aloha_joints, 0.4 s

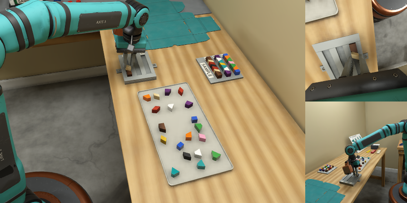R joints -15 8 103 6 77 -53, 658 188 48, -16 7 -99, -91 39 17, 18. Camera 215 -580 758, 41 55 -73, 80 -60 0
[-0.267, 0.132, 1.800, 0.107, 1.342, -0.931, 0.16]

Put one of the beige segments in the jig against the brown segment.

[-0.267, 0.137, 1.810, 0.102, 1.322, -0.931, 0.12]
